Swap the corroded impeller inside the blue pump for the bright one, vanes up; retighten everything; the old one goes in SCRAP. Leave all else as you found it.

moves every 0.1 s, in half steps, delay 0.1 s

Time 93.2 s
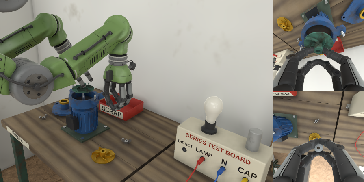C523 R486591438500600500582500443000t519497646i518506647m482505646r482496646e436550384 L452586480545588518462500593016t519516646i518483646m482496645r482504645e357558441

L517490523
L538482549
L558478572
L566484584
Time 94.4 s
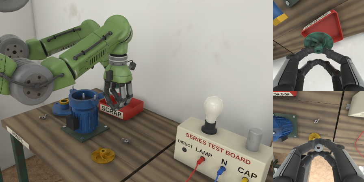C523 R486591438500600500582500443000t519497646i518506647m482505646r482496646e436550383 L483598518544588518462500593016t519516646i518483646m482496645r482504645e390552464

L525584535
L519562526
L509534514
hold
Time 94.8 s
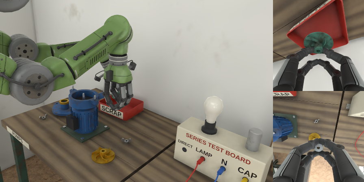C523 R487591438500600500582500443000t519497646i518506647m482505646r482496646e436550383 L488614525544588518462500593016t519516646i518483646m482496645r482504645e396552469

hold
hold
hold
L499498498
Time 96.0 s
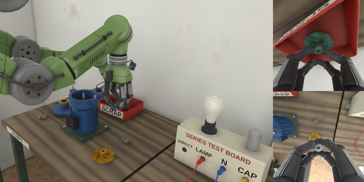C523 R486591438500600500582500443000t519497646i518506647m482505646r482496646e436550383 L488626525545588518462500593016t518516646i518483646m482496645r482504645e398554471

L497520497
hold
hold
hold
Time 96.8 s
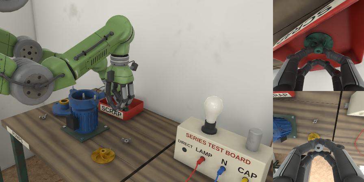C523 R489591436500600500580500439000t519497646i518506647m482505646r482496646e436550384 L488632525545588518462500593017t518516646i518483646m482495645r482505645e399554471

R580498441500538500500t500527482i500460469m500462471r500538471 Li500499500m500499500r500501500
R588498437499542498500t500525484i500462472m500464474r500536474 Lt500501499i500499499m500499499r500501499
R584498439499540498500t499528481i500458467m500460469r500540469 Lt500501500i500498500m500499499r500501499
R567498449499532498500t499531477i500455461m500457463r500543463 Lt500505500i500495500m500494500r500506500
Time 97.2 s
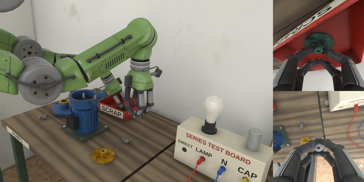C523 R506591425500600500561501421000t519497646i518506647m482505646r482496646e442550385 L488632525545588518462500593022t518519646i518481646m482493646r482507645e399554472

R547498463499522498500t499534474i500452456m500454458r500546458e528490503 Lt500510500i500491500m500485501r500516501
R522498481499512498500e514490502 Lt500507500i500494500m500485501
Rt499531477i500455461m500457463r500543463 Lt501502500i500498500m500489501r500511501
R497498499t499527482i500460469m500462471r500538471 Lt501498500i500502500
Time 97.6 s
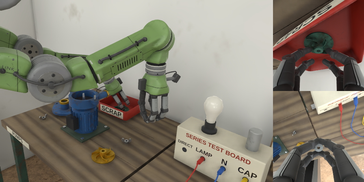C523 R515591419499600500549501413000t519497645i518506647m482505646r482496645e447548386 L488632525544588518462500593037t518527646i518474646m482481646r482519646e399553472

Rt499525484i500462472m500464474r500536474 Li500502500m500497500
R497498499 Lr500502500
L499494498r500501500
L499468498e494506496
L497436497
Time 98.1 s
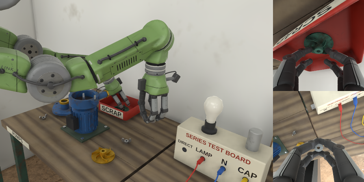C523 R515591418500600500549500413000t519497646i518506647m482505646r482496646e447548385 L488632525544588518462500593034t519525646i518476646m482476647r482524647e399553472

L495404489500502500500
L491386476500504500500
L490378465500504500500
L489380457498506501500
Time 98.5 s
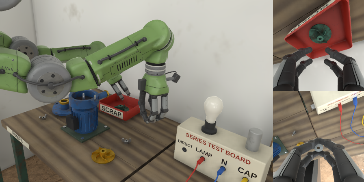C523 R515591418500600500549500413000t519497646i518506647m482505646r482496646e447549385 L488615523545587518463500593034t519525646i518476646m482475647r482524647e395554468

L487380449498506501500
L485388439498508501500
L479418417498510501500
L473450395499514503500
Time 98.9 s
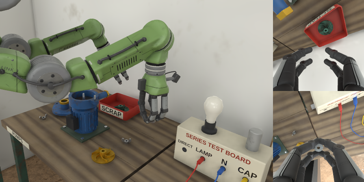C523 R515591418500600500549500413000t519497646i518506647m482505646r482496646e447549385 L486594514546587517466500594034t519525646i518476646m482475647r482524647e392551463

L470478379501516502500
L471490375500516500500
L470500373498516501500
L470502373498518501500
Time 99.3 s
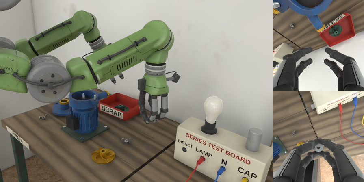C523 R515591418500600500549500413000t519497646i518506647m482505646r482496646e447549386 L481584490547587512476499597034t519525646i518476646m482475647r482524647e384553453

L470502373498518501500
L470504373498516501500
L471510375498516501500
L470524379498516501500
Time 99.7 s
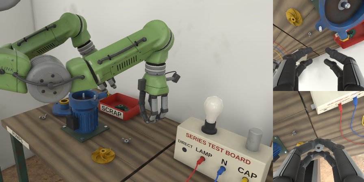C523 R515591418500600500549500413000t519497646i518506647m482505646r482496646e448549386 L475584464548588507487499599033t519525646i518476646m482475647r482524647e374556444

L473556395498514501500
L478588415498512501500
L482606433498510501500
L485606445498508501500
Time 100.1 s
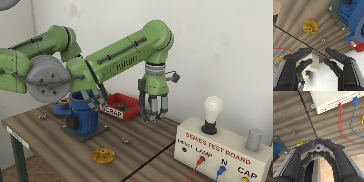C523 R514591418500600500549500413000t519497646i518506647m482505646r482496646e448549386 L471595443548588502497499600033t519525646i518476646m482475647r482524647e366560440

L487590458499506498500
L490564469499504498500
L492534484
hold
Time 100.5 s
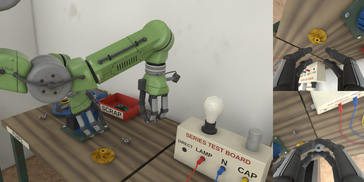C523 R515591418500600500549500413000t519497646i518506647m482505646r482496646e448549386 L469613434548588500501500600033t519525646i518476646m482475647r482524647e362565439

hold
hold
hold
hold
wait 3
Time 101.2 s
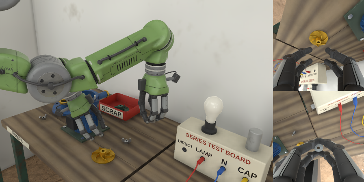C523 R515591418500600500549500413000t519497646i518506647m482505646r482496646e448549386 L469615433548588499501500600033t519525646i518476646m482475647r482524647e362565439

L513524500
L530550499
L539566499
L537564498
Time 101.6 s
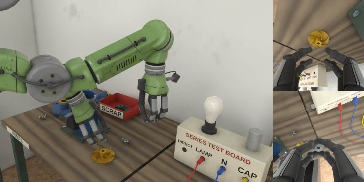C523 R514591418500600500549500413000t519497646i518506647m482505646r482496646e448549386 L473621433548588499501500600033t519525646i518476646m482475647r482524647e365566438

L523556498
L508544498
L497526499
hold
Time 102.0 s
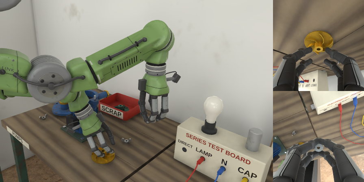C523 R515591418500600500549500413000t519497646i518506647m482505646r482496646e447549386 L478631433547588499501500600033t519525646i518476646m482475647r482524647e371567438

hold
L496504502t500498501i500502501m500503500r500497500
Lt500496501i500504501m500505500r500495500
Lt500496500r500495500
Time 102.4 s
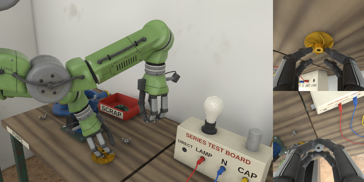C523 R514591418500600500549500413000t519497646i518506647m482505646r482496646e448549386 L477632433548588499501500600032t519524647i518476646m482477647r482523647e371568438

Lt500494500i500505500m500505500r500495500
Lt500499500i500505500m500505500r500495500
Lt500501500i500505500m500505500r500495500
Li500501500m500505500r500495500
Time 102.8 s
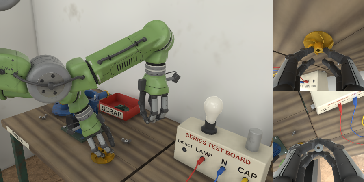C523 R515591418500600500549500413000t519497646i518506647m482505646r482496646e448549386 L477633433548588499501500600024t519520647i518481647m482483647r482517647e371568438

Li500499500m500505500r500495500
Lm500505500r500495500
Li500499500m500505500r500495500
Lm500505500r500495500
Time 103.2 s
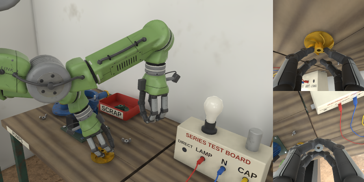C523 R515591418500600500549500413000t519497646i518506647m482505646r482496646e448549386 L477633433548588499501500600024t519521647i518481647m482488647r482511647e371568438

Lm500505500r500495500
Lm500505500r500495500
Lt500492497i500511496m500510495r500490495
Lt500477490i500532484m500529481r500470481
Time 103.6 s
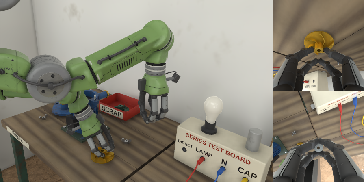C523 R515591418500600500549500413000t519497646i518506647m482505646r482496646e448549386 L477633433548588500501500600024t519521647i518481647m482493647r482507647e371568438

Lt500465481i500546469m500543464r500457463
Lt500466481i500545468m500543463r500456462
Lt500473485i500538476m500537472r500463471
Lt500479491i500531484m500530481r500470480
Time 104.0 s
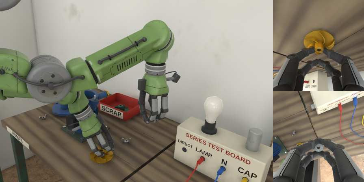C523 R515591418500600500549500413000t519497646i518506647m482505646r482496646e448549386 L477633433548588499501500600015t519517645i518485645m482495645r482504645e371568438

Lt500485494i500524489m500523487r500477486
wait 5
L497484499
L497470499
L499460498t500482492i500526487m500526484r500474484
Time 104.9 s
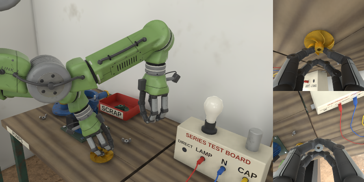C523 R515591418500600500549500413000t519497646i518506647m482505646r482496646e448549386 L477632433548588500501500600016t519517646i518485645m482495645r482505645e371568438

L496460500i500525488m500525485r500475485
L498470501t500480491i500529485m500528482r500472482
Lt500476488i500534481m500532478r500467477
Lt500473486i500538477m500536473r500463472
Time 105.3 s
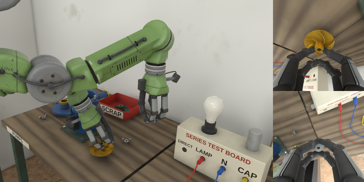C523 R515591418500600500549500413000t519497646i518506647m482505646r482496646e447549386 L477625433548588499501500600016t519517646i518485645m482495645r482505645e370566438

L497498499t500469483i500541472m500540468r500460467
Lt500466480i500545468m500543463r500457462
Lt500465478i500546465m500544460r500455459
L496492500
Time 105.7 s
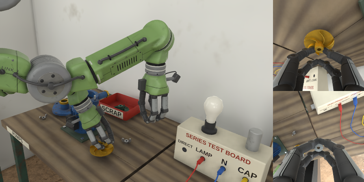C523 R515591418500600500549500413000t519497646i518506647m482505646r482496646e448549386 L477625433548588499501500600015t519517645i518486645m482495645r482504645e370566438

L492472506t500475483i500534473m500546459r500453458
L491444513500498500500t500475484
L492434515501496502500t500506506i500494507m500501502r500500502
L493460510t500506505i500494506
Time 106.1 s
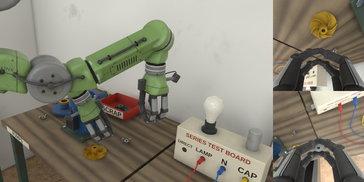C523 R515591418500600500549500413000t519497646i518506647m482505646r482496646e447549386 L477619434548588500501500600000t519506641i518497640m482495645r482504645e369565438

L497486503t500503504i500496505m500501501
Lt500497501i500501502
L497498499t500498500i500498501m500497499r500502499
L474500501500486500500t500505500i500491500m500491499r500508499
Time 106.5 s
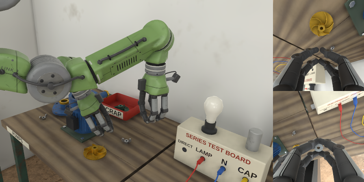C523 R515591418500600500549500413000t519497646i518506647m482505646r482496646e448549386 L476614435547588500499500600000t519509647i518494647m482493648r482507648e369564438

L446500503499468498500t500512500i500485500m500486499r500514499
L429502504499456498500t500514500i500484500m500485500r500516500
L429500504501456497500m500489500r500511500
L451500503502470499500
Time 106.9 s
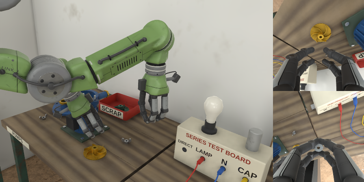C523 R515591418500600500549500413000t519497646i518506647m482505646r482496646e447549386 L468615436547588509481500598023t519520647i518481647m482482647r482519647e362564438

hold
L496500502
hold
hold
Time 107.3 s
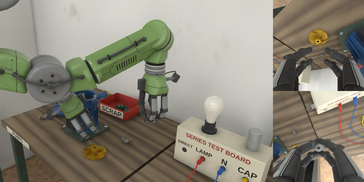C523 R514591418500600500549500413000t519497646i518506647m482505646r482496646e448549386 L462615437546588516468500595033t519524647i518475647m482476647r482524647e357564439

hold
hold
hold
hold
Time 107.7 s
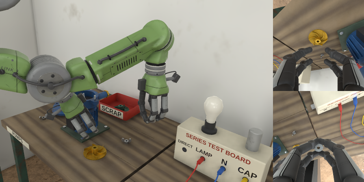C523 R514591418500600500549500413000t519497646i518506647m482505646r482496646e448549386 L462615437546588515468500595033t519524647i518475647m482476647r482524647e357564439

hold
L512526503500498500500
L527552505
L532568507
L529566506
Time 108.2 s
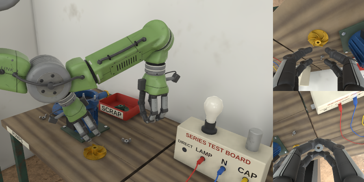C523 R514591418500600500549500413000t519497646i518506647m482505646r482496646e448549386 L464620437545588516468500595033t519524647i518475647m482476647r482524647e360565438

L517558503
L507544501499500498500
L498526501
hold
